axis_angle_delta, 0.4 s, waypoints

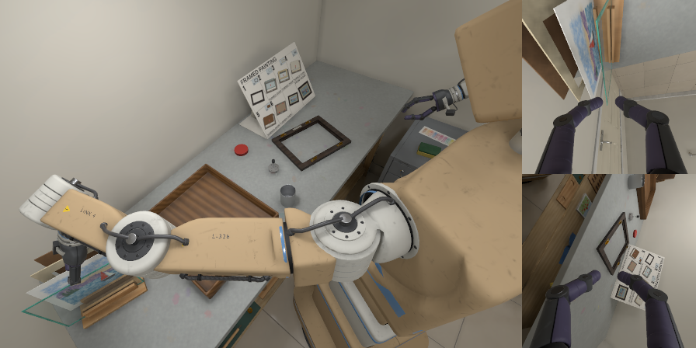R 477 -378 177, 38 76 -53, 23 48 85, 24, tips 0 -21 146, 0 20 147. L 296 832 260, -5 57 -82, -98 -18 -7, 18, tips 0 17 146, 0 -17 147. Base. Camera -85 427 872, 59 -18 -78, -37 -92 -7

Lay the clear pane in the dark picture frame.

right position: 0.0 -0.1 0.0; gripper: 2.4; thumb: 0.0 0.0 0.0; index: 0.0 0.1 0.0
left position: 0.1 0.0 0.1; rotation: 0.96 0.27 0.08 0.2; gripper: 1.8; thumb: 0.0 0.0 0.0; index: 0.0 0.0 0.0
base: 0.8 4.3 -0.7
